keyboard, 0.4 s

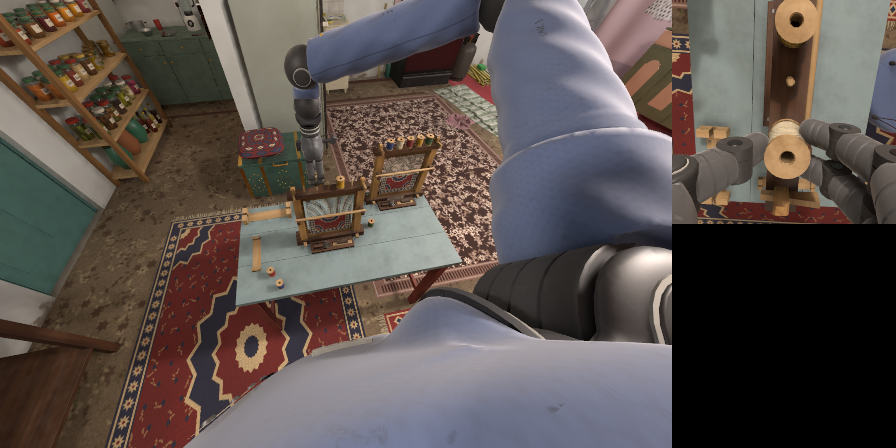R -80 571 638, 0 100 0, 20 0 -98, 21, tips 0 -23 177, 15 21 178, -15 20 178. Base. Head -23 53. Camera 995, 0 81 59, 100 0 0

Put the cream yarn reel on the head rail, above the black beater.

> d2 f10 x15
